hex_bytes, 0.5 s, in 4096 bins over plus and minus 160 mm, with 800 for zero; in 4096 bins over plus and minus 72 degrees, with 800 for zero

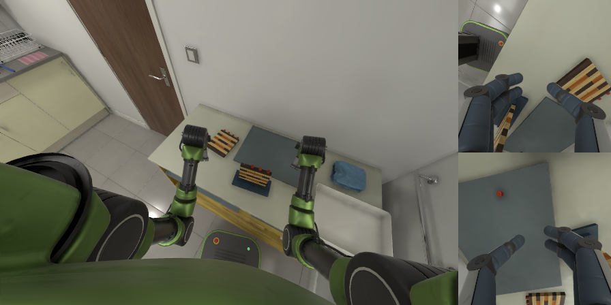R 347 689 386, -1 100 -2, -54 -2 -84, 28, tips 0 -23 146, 12 22 147, -12 22 147. L -122 645 413, 0 100 0, -5 0 100, 35, tips 0 27 145, 12 -25 146, -12 -25 147. Base. Camera 835, 0 84 54, 100 0 0

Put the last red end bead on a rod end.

AB94B6B8E8097FA816C6B8008008008008008008008008007FD7FD7FE800800800B87800800800800800800800800800800800800
